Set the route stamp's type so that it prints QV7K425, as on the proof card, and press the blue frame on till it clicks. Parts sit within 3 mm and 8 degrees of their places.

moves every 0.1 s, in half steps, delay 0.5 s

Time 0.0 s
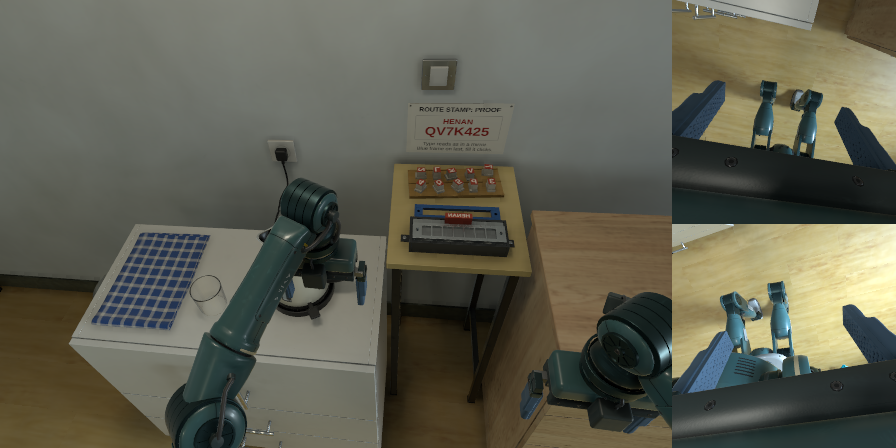C548 R563656302500600500599500484110e593637242 L484663356500600501599500483110e448644300

hold
R500496500 L500496500
R500484500e500484500 L500484500e500484500
R500468500e500466500 L500468500e498466500
R500454500e500456500 L500454500e502456500
R500446500e496454502 L500446500e516456495
R500448500e496454502 L502448500e516454495
R500452500e498454500 L500450500e506454496
R500456500e500456500 L500454500e500454500
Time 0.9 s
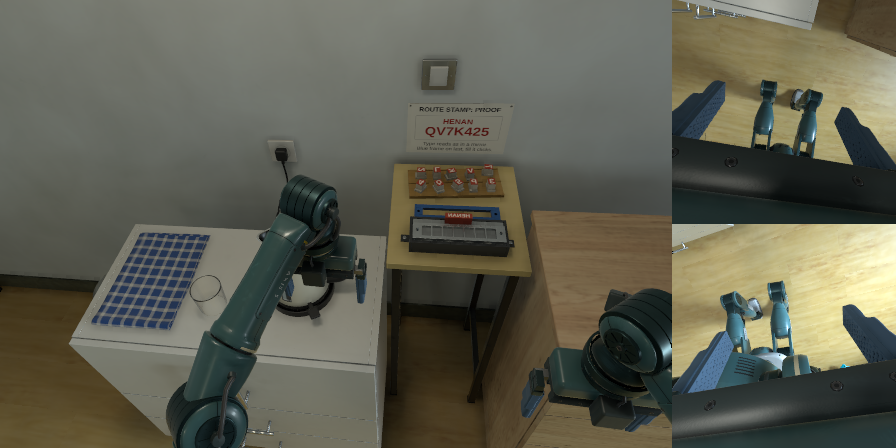C548 R563653302500600500599500484110e593633242 L484659356500600501599500483110e448640300

R500456500e500456500 L500456500e496456502
R500458500e500456498 L500458500e496456502
R500458500e500458498 L500458500e498458502
R500464500e504458498 L500464502e488460506
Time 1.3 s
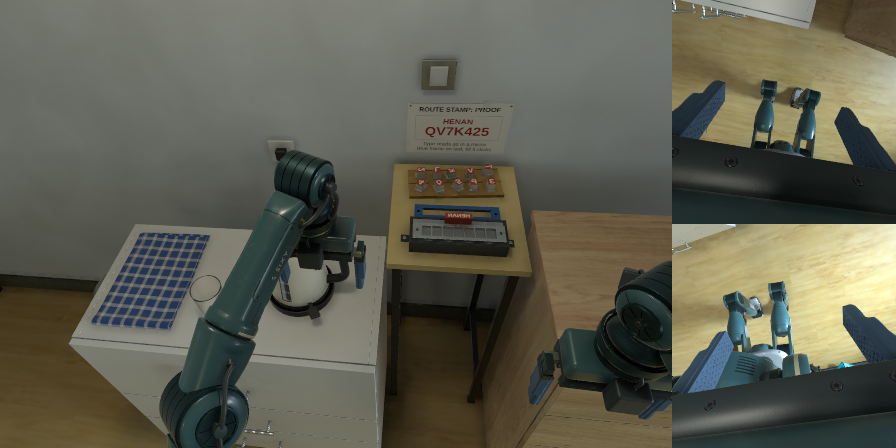C548 R563642302500600500599500484110e592624243 L484648356500600501599500483110e450631299

R500478500e506468498 L500478500e482464503
R500492500 L500492500e488480502
L500498500
hold
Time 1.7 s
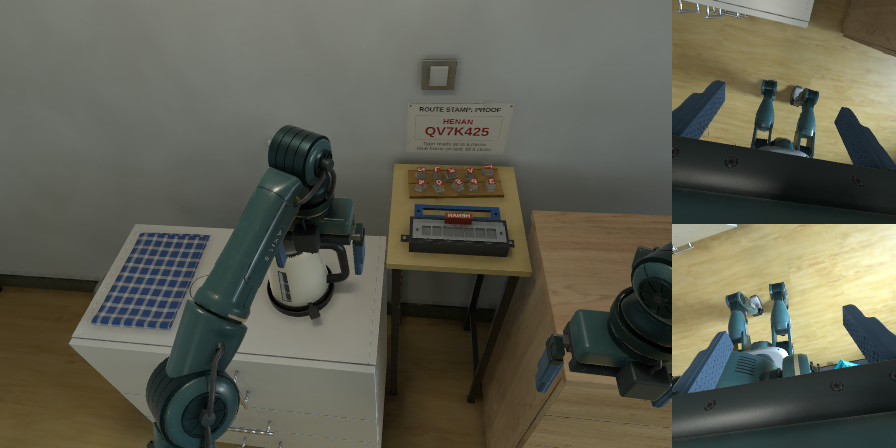C548 R563633302500600500599500484110e592614242 L483639356500600501599500483110e450622299

hold
hold
B500500501
B502497506
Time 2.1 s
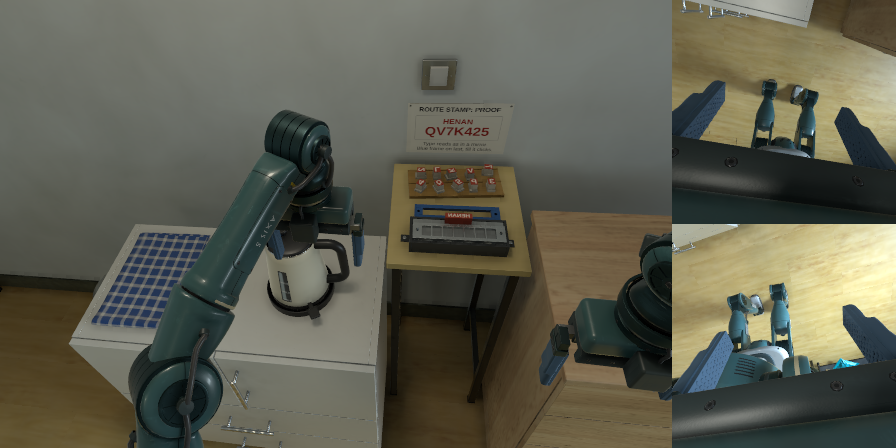C548 R563630302500600500599500484110e593610242 L484636356500600501599500483110e447617300

B504494514
B506490523
B509487531
B511483539
B514480547
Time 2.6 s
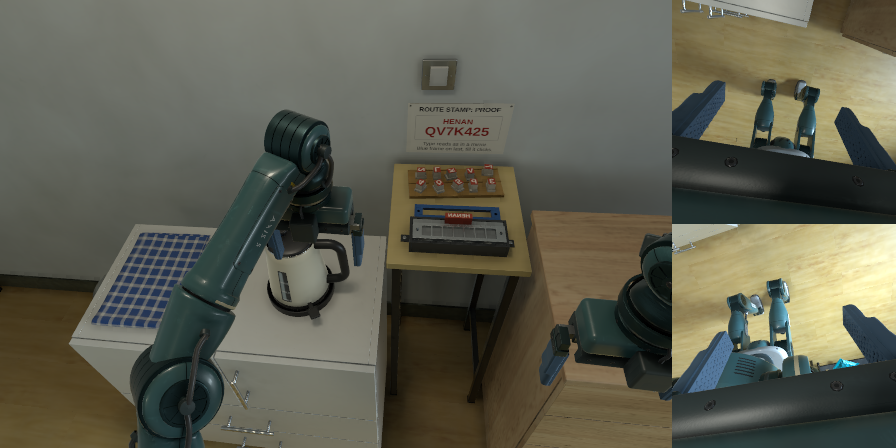C548 R563630302500600500599500484110e593610243 L483636356500600501599500484110e448617300

B515478554
B518475560
B519473566
B521471572
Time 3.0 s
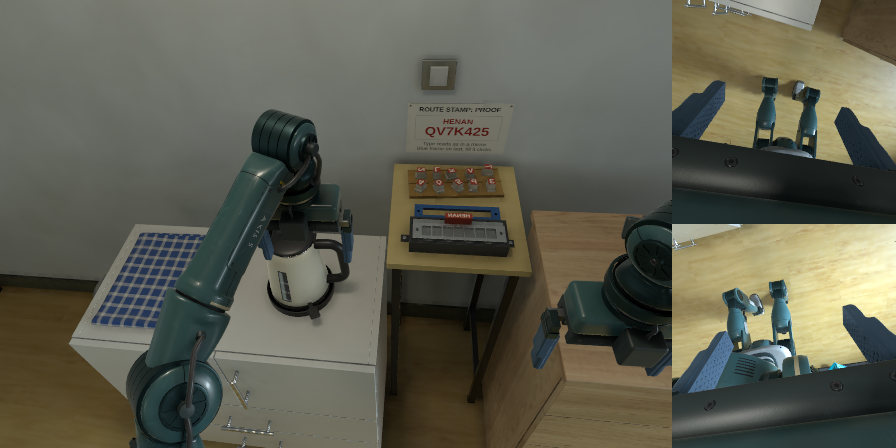C548 R562630310500600500600500493110e597610254 L478636357500600501600500492110e447617298

B522469576
B524467580
B525466582
B526466584
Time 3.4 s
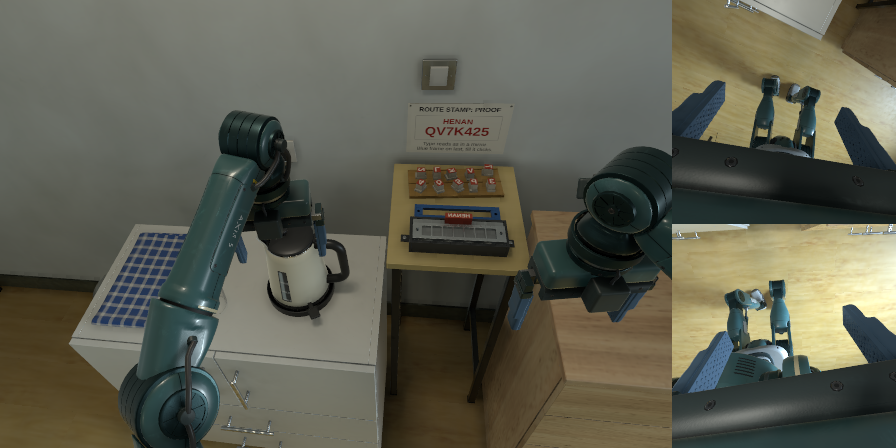C548 R558630327500600500600500510110e602610277 L467636358500600501600500510110e447617295

B526466585
B526465586
B525465585
B525466583
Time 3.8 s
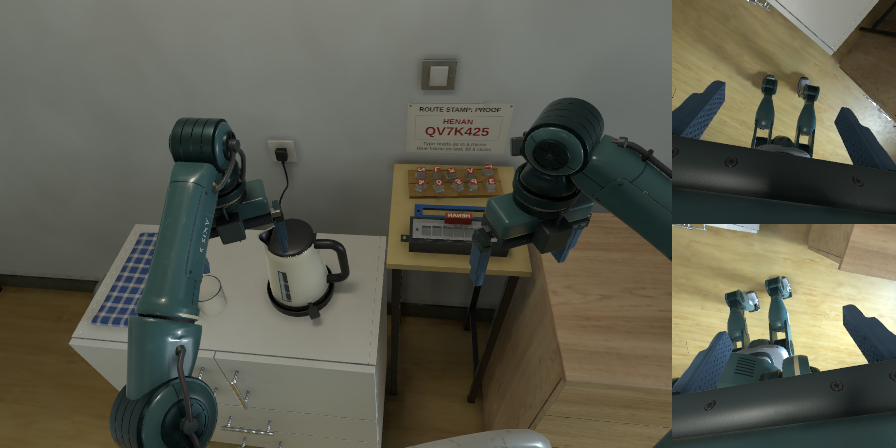C548 R548630347500600500595500533110e602610309 L452636357500600501595500532110e447617291

B524467581
B523468579
B522470574
B521472569
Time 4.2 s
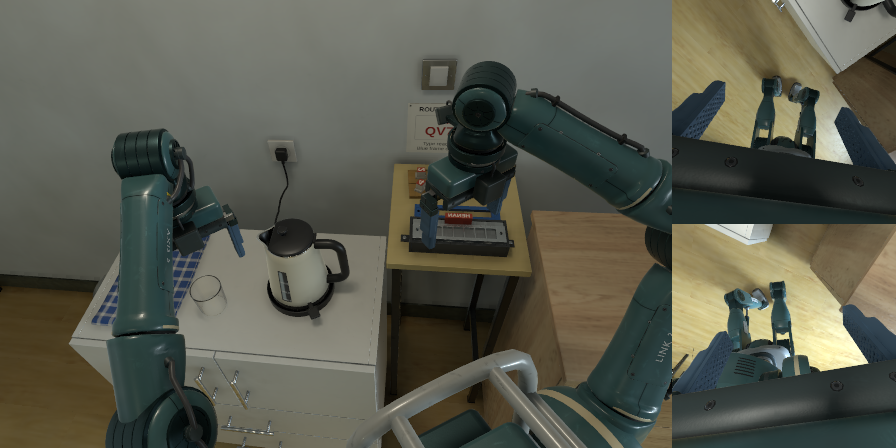C548 R532630366500600500584500555110e594610343 L436636352499600500584500555110e448617286

B519474563
B516476558
B514479551
B512482543
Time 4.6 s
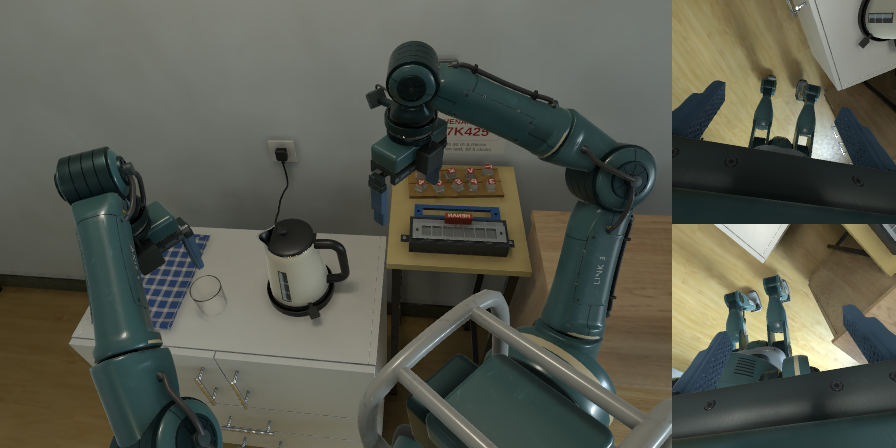C548 R513630380500600500569500573110e579610371 L423636344499600500569500572110e450617282

B510485535
B508488528
B506492520
B503496511
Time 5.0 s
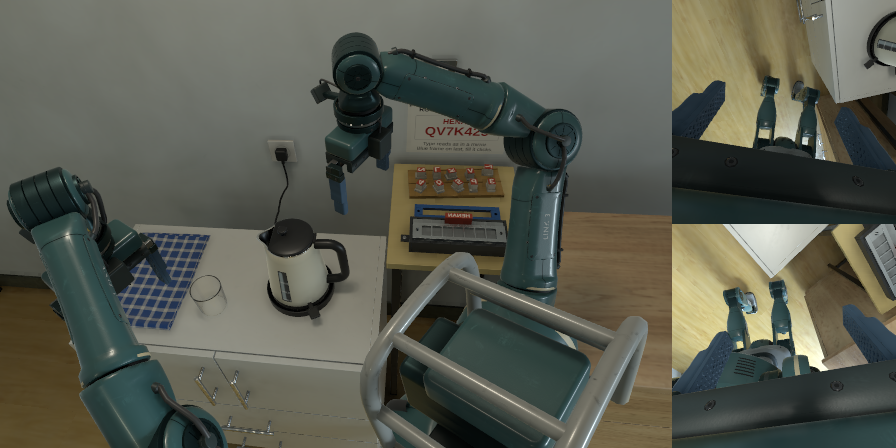C548 R497630387500600500555500583110e564610389 L415636336499600500555500583110e452617280

hold
hold
hold
hold
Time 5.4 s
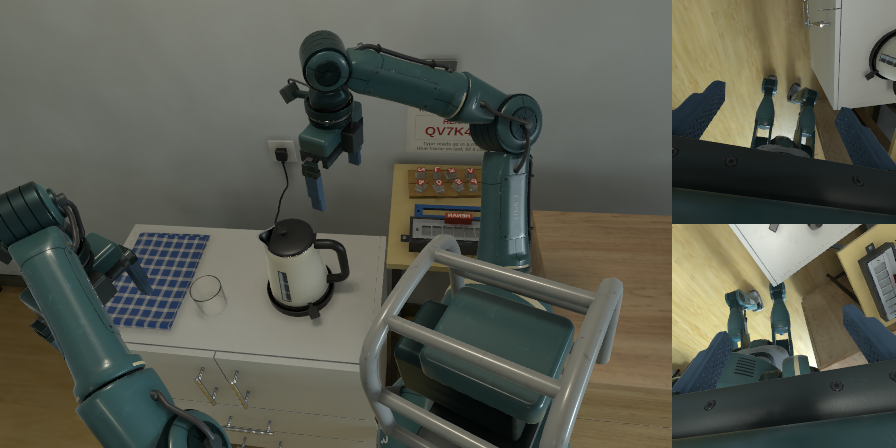C548 R489630389500600500548500588110e555610398 L412636331499600500548500588110e453617279

hold
hold
R506504508500504500460
R515512519500512500460
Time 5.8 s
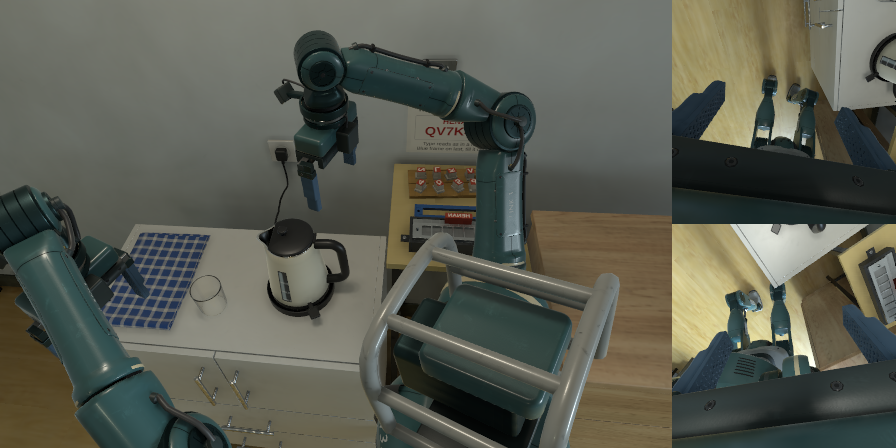C548 R489630389500600500547500588110e554610398 L412636331499600500548500588110e453617279

R532522541500526500460
R550530562500540500460
R559540576500548500460
R563550581500552500460
R563562581500552500461
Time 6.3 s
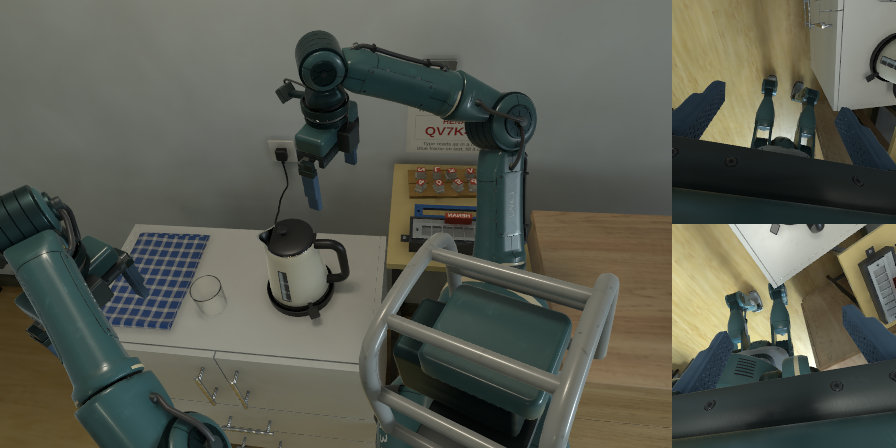C548 R490631391500600500550500586100e556611399 L411636331499600500548500588110e453617279

R563570581500552500500e571540515
R563576583500552498500e570530497
R563580581500552498500e567520485
R563586581502552500500e562528490
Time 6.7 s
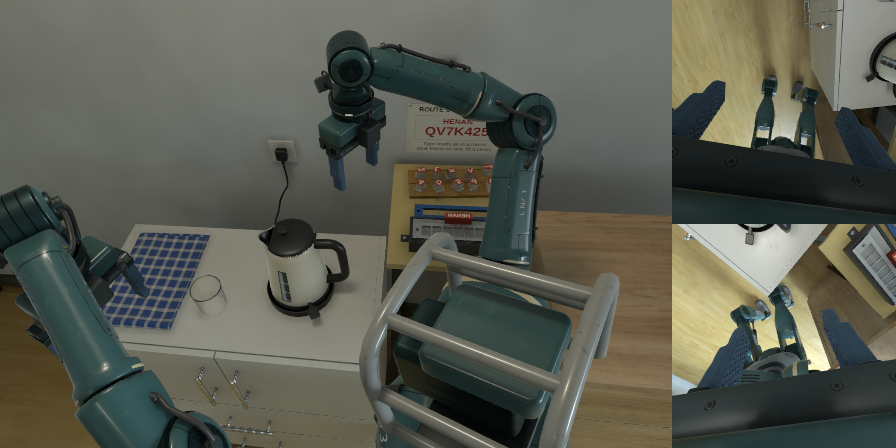C548 R501639405500600500575500566064e569618405 L412636331499600500548500588110e453617279

R565592583502552500500e558546504
R565594583500552498500e549560516
R565596583500552498500e541558514
R565594583500552498500e536548507
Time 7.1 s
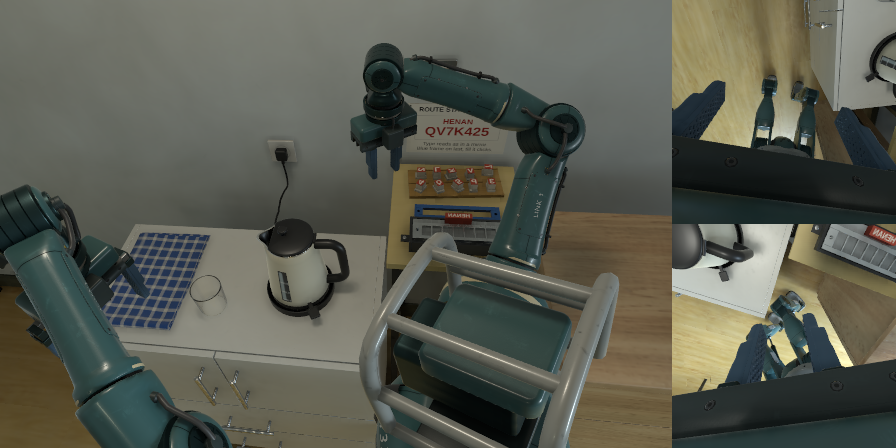C548 R514655422500600500594500533034e583625406 L412636331499600500548500588110e453617279

R565592581502552498500e530536501
R565588583502554498500e522526499
R565586583502554500500e512520502
R565580583502552500500e506524508
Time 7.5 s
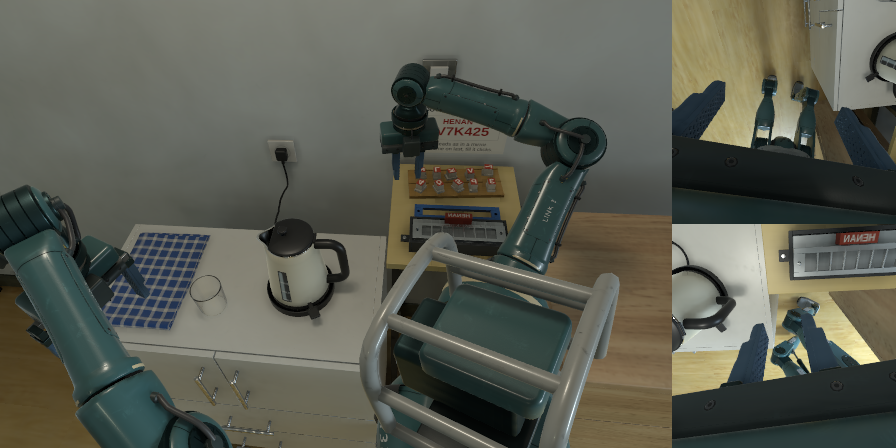C548 R528675440500600500600500495034e594636408 L412636331499600500548500588110e453617279

R565572583502552498500e499528514
R565564583500552498500e491526520
R565556583500552498500
R563544579502550498500
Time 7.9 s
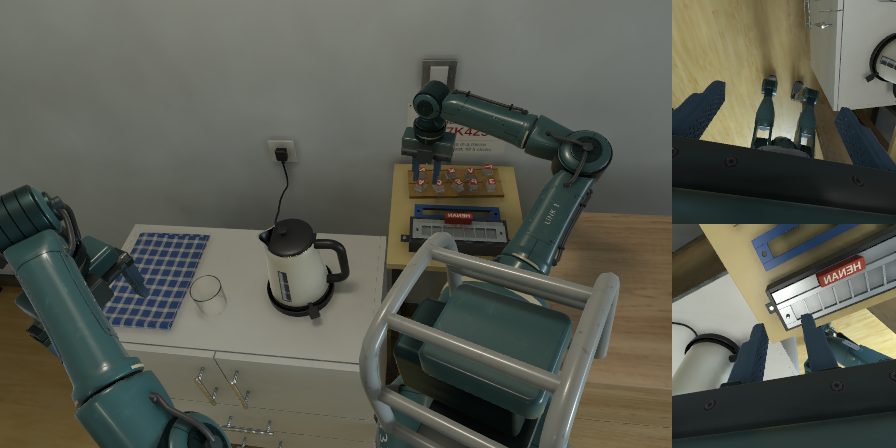C548 R541694456499600499591500458034e599643409 L412636331499600500548500588110e453617279

R557536572502546498500
R542524554502534500500
R525514531502520500500
R512504512
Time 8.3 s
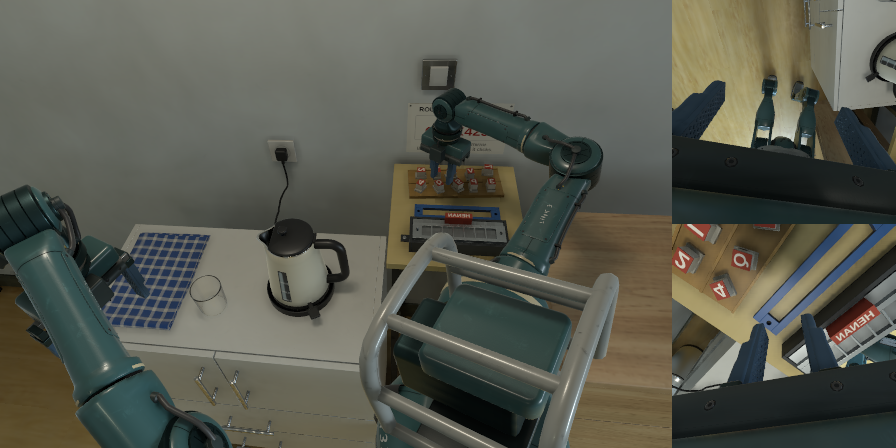C548 R554708474500600499569500428034e597649413 L412636331499600500548500588110e453617279

hold
hold
hold
R510502508
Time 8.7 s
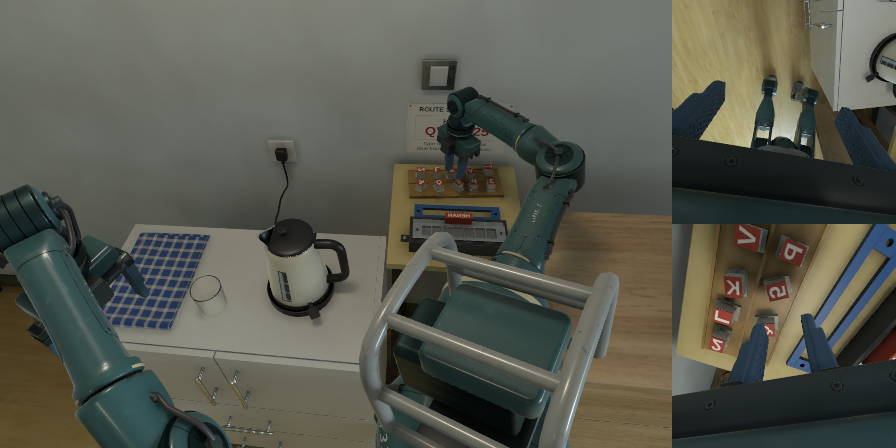C548 R563713485500600500549500413034e595654417 L412636331499600500548500588110e453617279

R520508513500498500500
R518516511
R510520506500498500500
R504534502
R500546500
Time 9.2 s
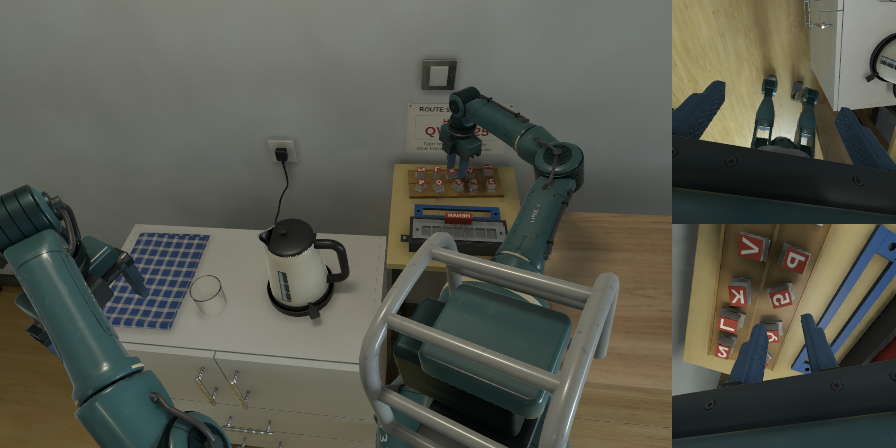C548 R564714486500600500548500412034e594655417 L412636331499600500548500588110e453617279

R500548500
R500538500
R500524500
R500514500
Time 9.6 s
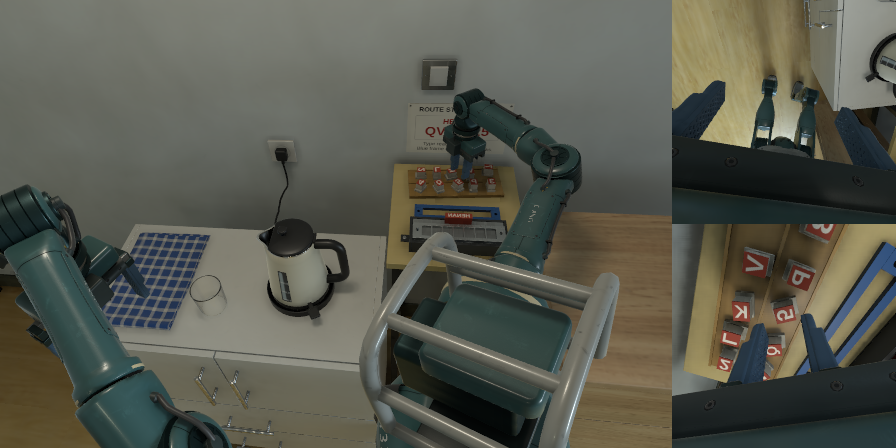C548 R567718487500600500550500413034e594656418 L412636331499600500548500588110e453617279

hold
hold
hold
R498500500500500500466
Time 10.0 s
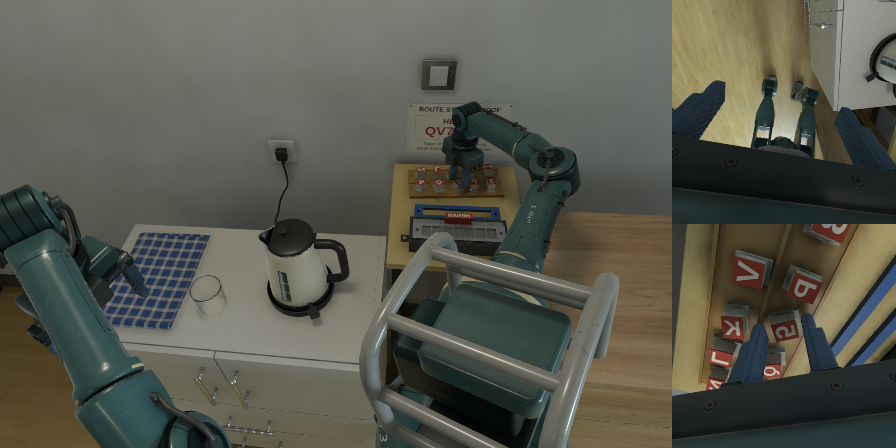C548 R567726487500600500550500413034e594658418 L412636331499600500548500588110e453617279

hold
hold
hold
hold
hold
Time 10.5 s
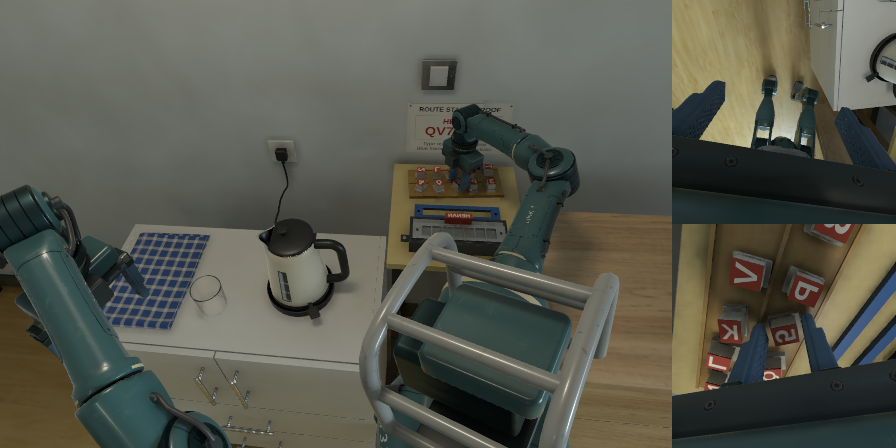C548 R567727487500600500549500413034e594659419 L412636331499600500548500588110e453617279

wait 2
R500470500
R500438498500498500500
R496418492500486500500
R489422480500470500500
R475442463498442500500
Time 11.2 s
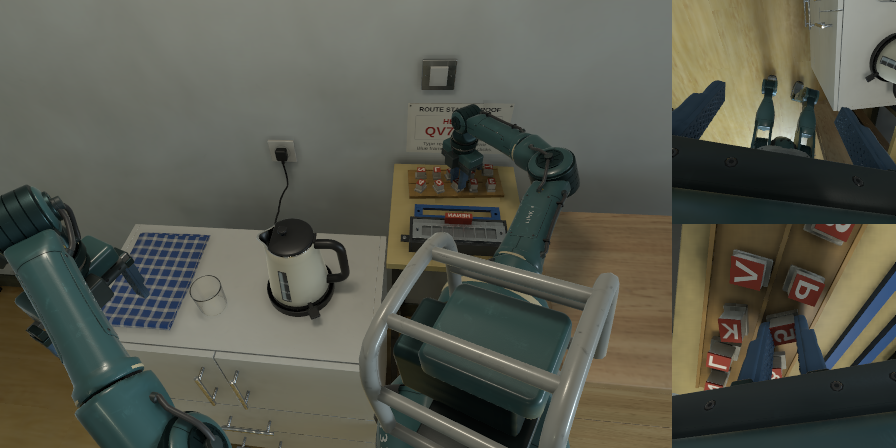C548 R566727487500600500549500413022e594659419 L412636331499600500548500588110e453617279

R466464445498416500500
R461484434498400500500
R461496430498394500500
R459500430498392500500
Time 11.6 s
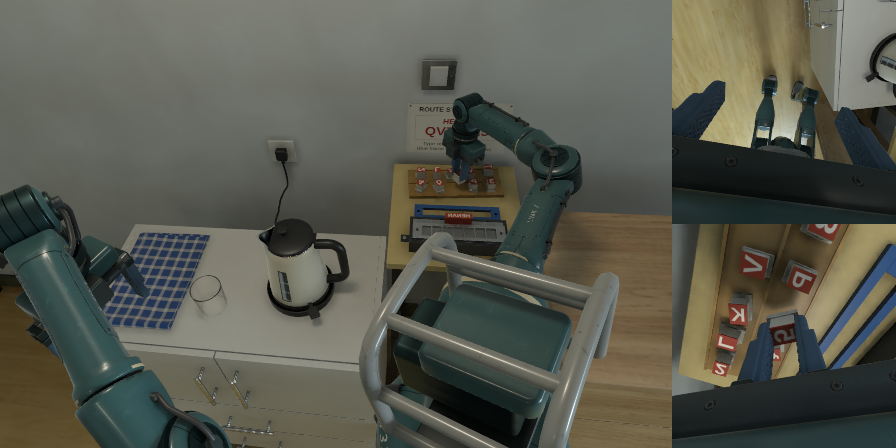C548 R566715486500600500555500417022e595654416 L412636331499600500548500588110e453617279

R457502430498392502500
R457500430498392502500
R457500430498392500500
R459500430498392500500
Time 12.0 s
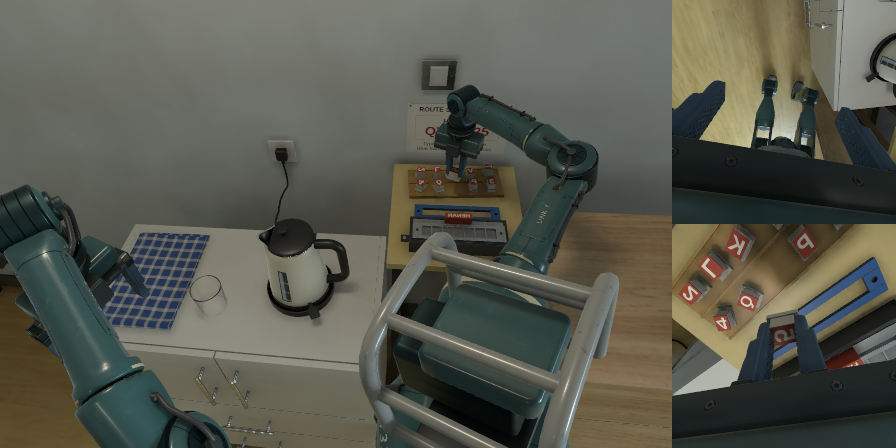C548 R559708474500600500593500464022e600650411 L412636331499600500548500588110e453617279

R459502432498392500500
R461504434498398500500
R462508438500406500500
R472510457500432502500
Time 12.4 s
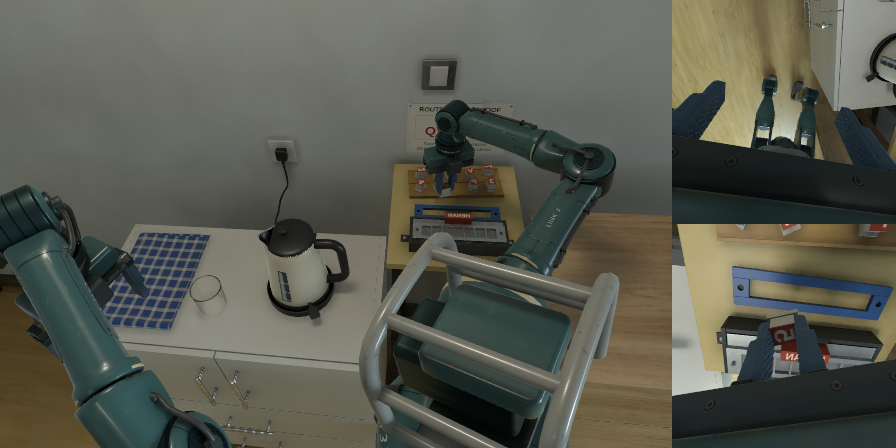C548 R550708460500600500591500541022e604649407 L412636331499600500548500588110e453617279

R483510475498460502500
R494506490498484500500
hold
R500500500500500500500
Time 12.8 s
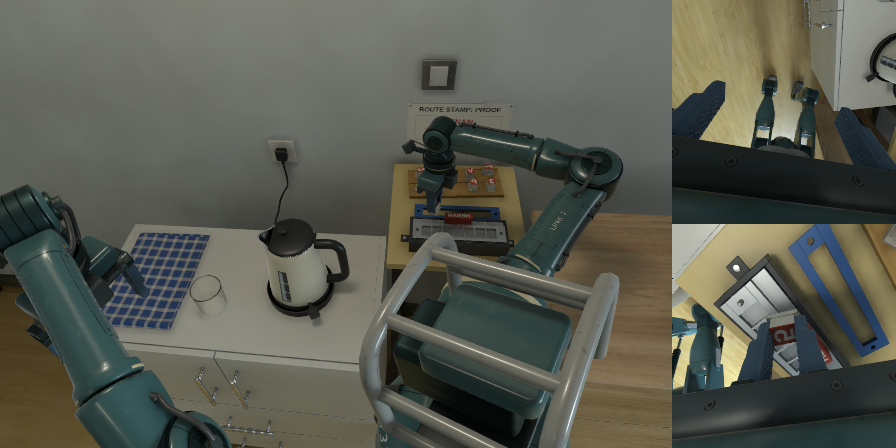C548 R541709446501600500538500592022e605651407 L412636331499600500548500588110e453617279

hold
R500502500
R500514500
R500526500
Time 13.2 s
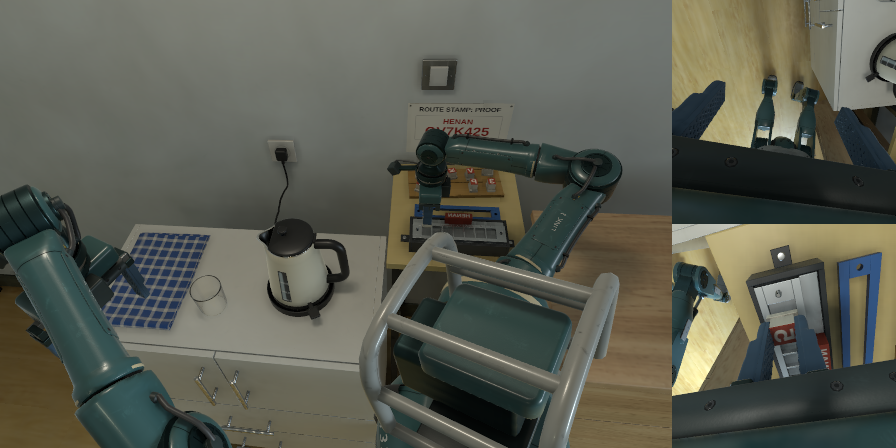C548 R538710441500600500513500599022e605652407 L412636331499600500548500588110e453617279

R500528498
R500524500
R500520500
R500516500
R500516500
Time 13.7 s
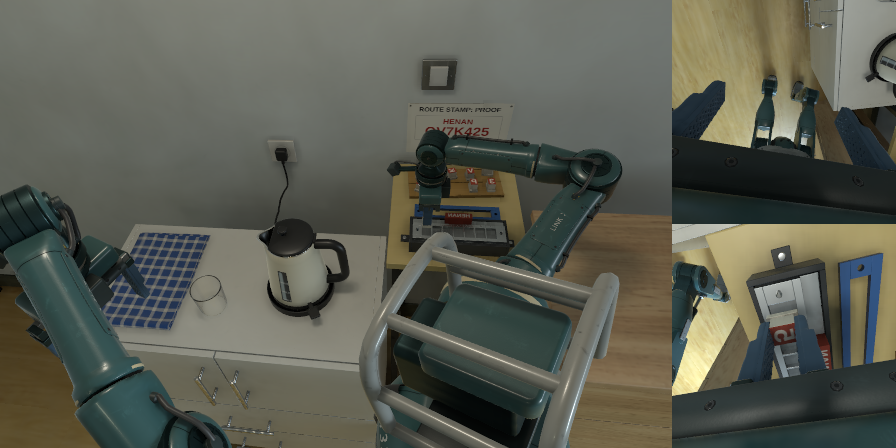C548 R538712441500600500513500599022e605652407 L412636331499600500548500588110e453617279

R500516500
R500510500
hold
hold
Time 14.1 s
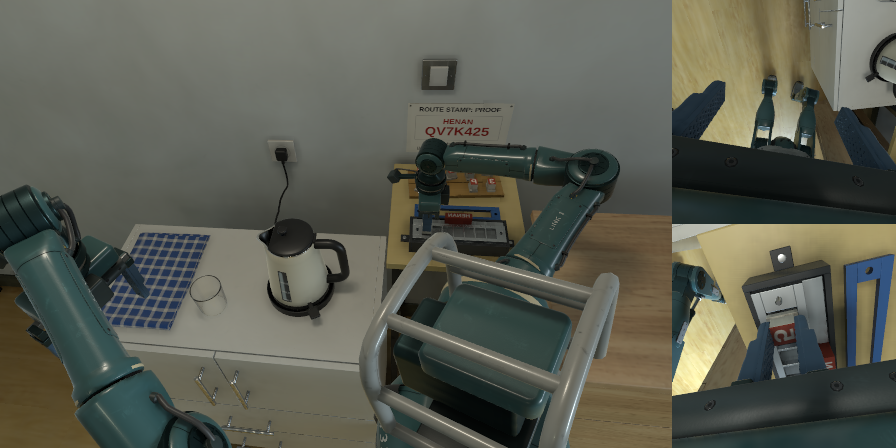C548 R538717441500600500513500599022e605652408 L412636331499600500548500588110e453617279

R500504500500500500510
R500504500500500500506
hold
hold
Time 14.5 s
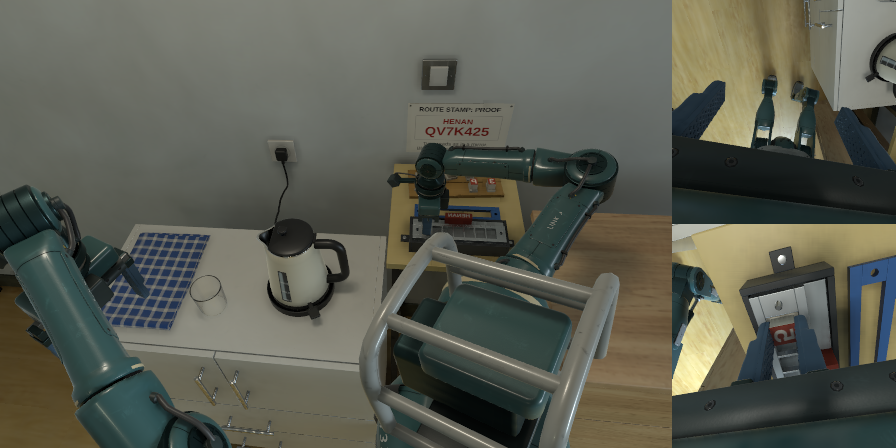C548 R538719441500600500513500599022e605652408 L412636331499600500548500588110e453617279

hold
hold
R500478500
R500458502500498500500
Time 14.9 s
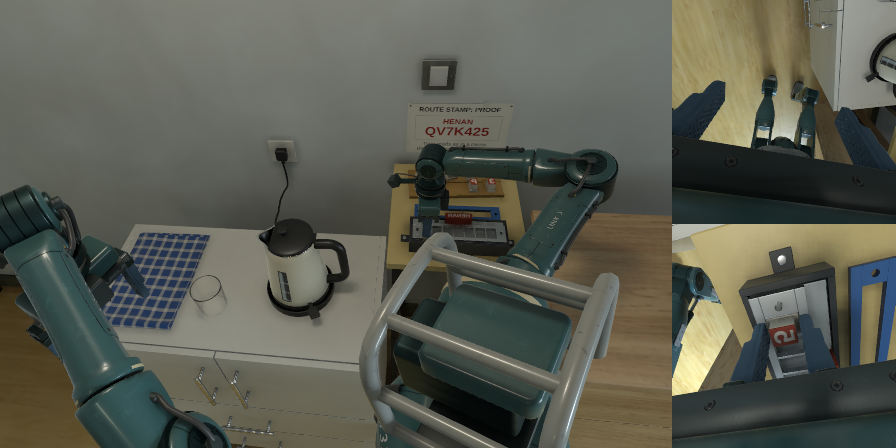C548 R538720441500600500513500599028e605652408 L412636331499600500548500588110e453617279

R500458506500496500500
R501472516500488498506
R504488546500464494500
R505496578500440490500
R506500600501422486500
